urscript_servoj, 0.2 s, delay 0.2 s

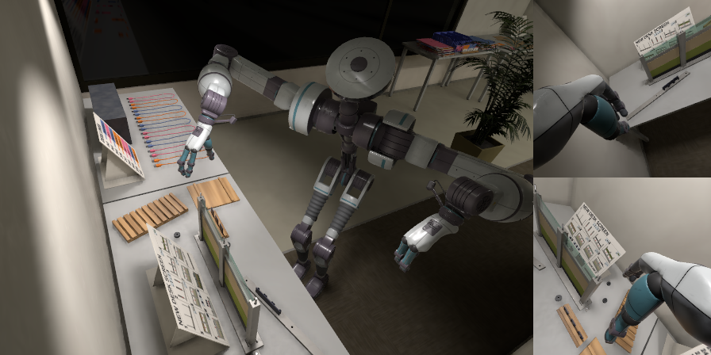R joints 40 101 -7 132 -104 60 -132, 563 -402 352, 0 0 -100, 100 0 0, 119, tips 21 -14 152, 30 130 154, 6 130 154. L joints 140 94 -94 128 91 -70 16, 543 417 394, 0 -1 -100, -94 34 -1, 12, tips 21 -42 154, 30 -74 155, 6 -74 154. Torso joints 440. Base. Camera 1301 364 1150, -67 -40 -63, -57 82 8
servoj([0.6987, 1.7700, -0.1180, 2.3058, -1.8122, 1.0489, -2.3108]) # right
rq_move(0) # right
set_thumb([0.021, -0.014, 0.152]) # right
set_index([0.030, 0.130, 0.154]) # right
set_middle([0.006, 0.130, 0.154]) # right
servoj([2.4443, 1.6395, -1.6424, 2.2280, 1.5890, -1.2159, 0.2728]) # left
rq_move(230) # left
set_thumb([0.021, -0.042, 0.154]) # left
set_index([0.030, -0.074, 0.155]) # left
set_middle([0.006, -0.074, 0.154]) # left
set_torso([0.440])
set_base([0.000, 0.000, 0.0000])

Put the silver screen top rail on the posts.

servoj([0.7031, 1.7681, -0.1280, 2.3009, -1.8145, 1.0431, -2.3151]) # right
set_thumb([0.021, -0.013, 0.152]) # right
set_middle([0.006, 0.130, 0.155]) # right
servoj([2.4436, 1.6331, -1.6433, 2.2287, 1.5856, -1.2149, 0.2792]) # left
set_base([-0.056, 0.031, 0.1825])
